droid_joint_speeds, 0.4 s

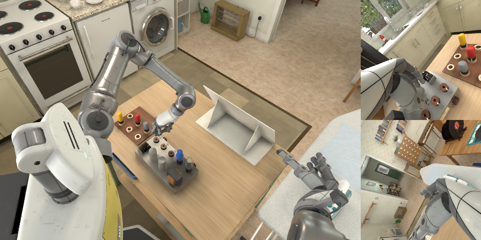R joints 59 44 -12 105 -105 70 -69, 616 -39 604, 5 99 -10, 89 -9 -44, 104, tips 9 -10 133, 25 112 135, 7 113 135, -11 113 131. L joints 65 91 -98 107 -69 85 29, 337 438 173, -1 0 -100, 99 14 -1, 35, tips 14 -25 134, 26 -76 135, 7 -77 135, -11 -43 71. Torso joints 811. Camera 250 -283 1116, 15 63 -76, 98 -22 1

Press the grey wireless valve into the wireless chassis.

[0.00, 0.00, 0.00, 0.00, 0.00, 0.00, 0.00, 0.00, 0.000, 0.000, 0.000, 0.000, 0.000, 0.000, 0.000, 0.000, 0.000, 0.000, 0.000, 0.000, -0.36, 0.45, -0.07, -0.29, 0.29, -0.27, -0.32, 0.66, 0.000, 0.000, 0.000, 0.000, 0.000, 0.000, 0.000, 0.000, 0.000, 0.000, 0.000, 0.000, 0.000]
